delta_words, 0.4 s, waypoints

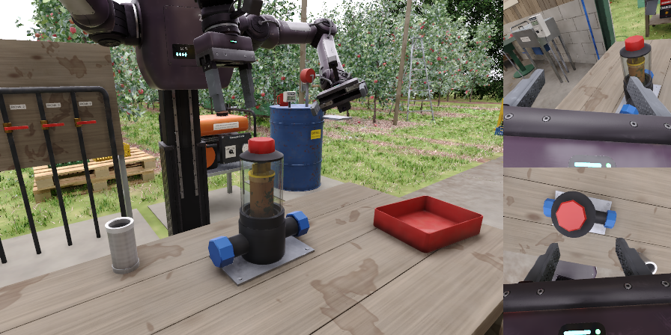R -32 37 572, 16 98 -13, -65 1 -76, 74. L 209 48 732, -32 14 -94, -86 39 35, 110. Base. Camera 362, 0 28 96, 100 2 0

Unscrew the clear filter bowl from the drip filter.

R right 49 down 6 near 6 tipaway 8 cw 6 tipleft 9 L right 0 tipaway 0 B500500500
